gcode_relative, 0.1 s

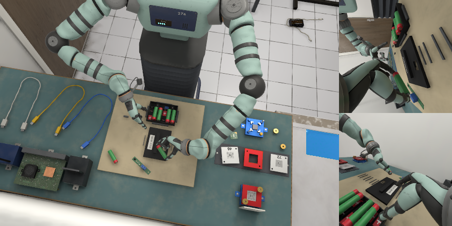R 448 -56 78, 5 62 -78, 98 14 17, 52, tips 12 -5 105, 12 83 105, 5 36 62. L 578 43 75, 48 -56 -68, 72 69 -5, 39, tips 13 -3 105, 12 -73 105, 6 -36 55. Base. Camera 842 96 1200, -36 -4 -93, -17 99 2

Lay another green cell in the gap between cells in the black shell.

T1 G91 G1 X9.1 Y-5.9 Z1.3 A-3.4 B-1.3 C1.2 S52.0
T2 G91 G1 X-16.4 Y-2.2 Z0.1 A0.5 B0.4 C-4.1 S24.0
